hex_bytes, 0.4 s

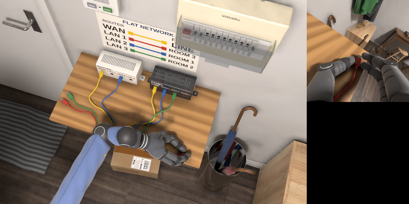R 114 1408 395, 83 55 -8, 11 -31 -94, 17, tips 0 -20 176, 15 19 178, -15 20 178. Base. Camera 1432, 0 91 40, 100 0 0

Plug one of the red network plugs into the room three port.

7FF7FF806800800800F818008678018007A08008007A8801800800800
